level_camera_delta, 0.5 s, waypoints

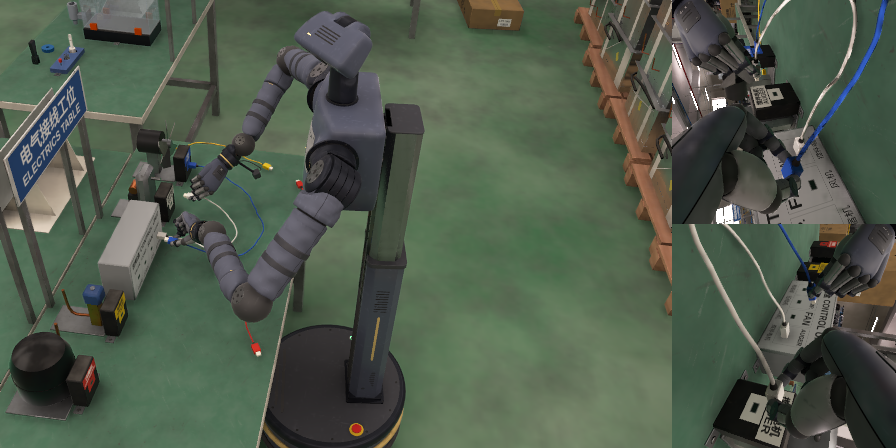R -348 1384 1689, -76 64 8, -10 0 -100, 6, tips 16 33 124, 16 62 125, 7 45 63, -10 43 56, -22 42 51. L -366 1385 1478, -76 65 8, -10 0 -100, 5, tips 15 -33 124, 15 -62 125, 7 -45 63, -10 -43 56, -21 -41 51. Base. Camera 1481, 5 66 75, 100 -7 0

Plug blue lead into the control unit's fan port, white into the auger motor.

R490514501500500500494t502518494i503483494m500500500r500500500l501500501 L490512501500502491495t502482493i503518493m500500500r500500500l500500501 B500500500
